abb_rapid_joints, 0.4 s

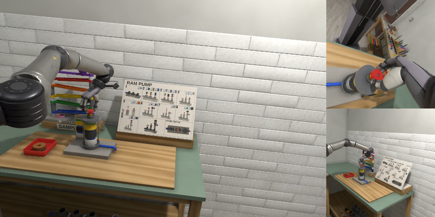R joints 109 9 -54 57 -121 106 14, 471 -356 228, 0 -1 -100, -38 92 -1, 26, tips 14 21 104, 20 60 105, 5 61 105, -8 35 48. Torso joints 801. Base. Camera -521 -266 611, 85 -40 -34, -40 -91 9
MoveAbsJ [109.0,9.1,-53.6,57.4,-120.5,106.1,14.2], vmax, fine, tool0;
g_MoveTo 26.4;
Set_thumb [13.7,21.3,104.2];
Set_index [19.7,60.0,105.2];
Set_middle [4.8,60.6,105.1];
Set_ring [-8.1,34.9,48.0];
Set_torso [800.9];
Set_base [0.0,0.0,0.0];

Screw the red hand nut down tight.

MoveAbsJ [120.2,2.2,-55.1,89.8,-94.8,82.1,47.2], vmax, fine, tool0;
g_MoveTo 11.5;
Set_thumb [14.2,33.6,101.1];
Set_index [18.7,53.1,103.9];
Set_middle [5.0,51.6,102.4];
Set_ring [-8.1,35.3,47.5];
Set_base [0.1,0.0,0.0];
